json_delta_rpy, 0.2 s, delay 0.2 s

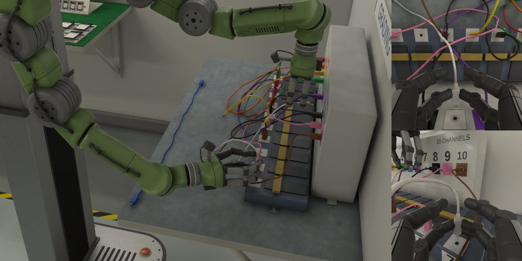R 538 -73 94, 87 49 1, 49 -87 7, 23, tips 19 -20 146, 18 19 147, -18 12 145, -18 -10 145. L 621 165 166, -1 0 -100, 2 100 0, 22, tips 19 19 146, 18 -19 146, -18 -12 146, -18 10 145. Base. Camera 611 -1025 816, -20 81 -55, 97 25 2

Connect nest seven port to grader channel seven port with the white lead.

{"right": {"position": {"x": -0.5, "y": -0.6, "z": -6.0}, "rotation": {"roll": 0.2, "pitch": 0.4, "yaw": 0.0}}}
